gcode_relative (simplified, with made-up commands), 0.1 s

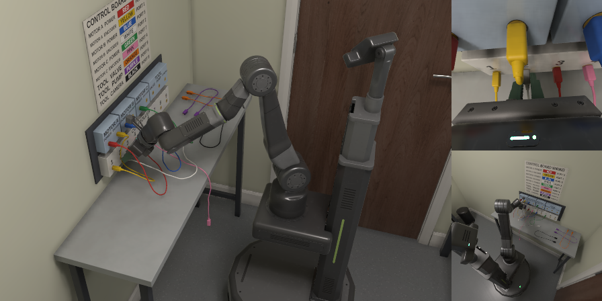R 637 171 109, 66 0 -75, 0 -100 0, 13. Base. Camera -84 1382 1177, 22 -77 -60, -96 -29 1

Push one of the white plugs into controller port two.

G91 G1 X0.0 Y0.0 Z0.0 A0.0 B0.0 C0.0 S25.0
